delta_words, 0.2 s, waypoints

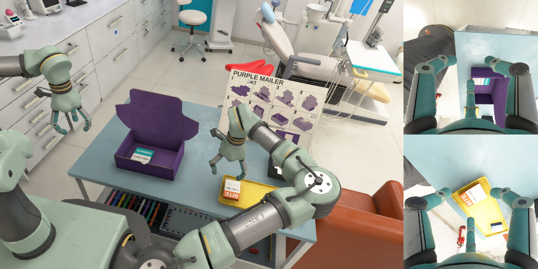R 154 695 556, -1 100 1, 96 0 28, 80, tips 0 -49 146, 42 24 146, -41 24 147. L -387 612 645, 0 100 0, -32 0 95, 60, tips 0 38 147, 33 -19 147, -33 -19 147. Base. Camera 809, 6 69 72, 100 -9 0

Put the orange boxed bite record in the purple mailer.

R right 31 down 31 near 11 tipaway 0 open 1t500499500i500500500m500500500 L right 0 tipaway 0 open 1t500500500i500499500m499500500 B500500500
